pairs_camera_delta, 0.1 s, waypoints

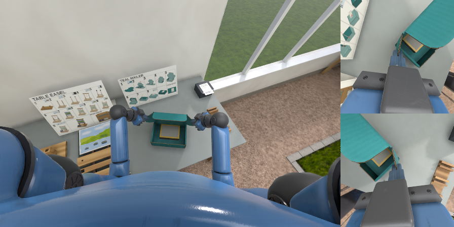R 139 50 784, -36 9 93, 64 -70 31, 2. L -146 29 796, 42 15 90, 49 80 -36, 2. Base. Camera 887, 0 -50 -86

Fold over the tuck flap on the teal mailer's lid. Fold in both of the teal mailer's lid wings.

R: position x=-18 y=+15 z=-5 rotation rx=+1.3 ry=+9.7 rz=+22.1 grip=-2 | L: position x=+14 y=+17 z=-6 rotation rx=+0.6 ry=-9.8 rz=-22.8 grip=-2
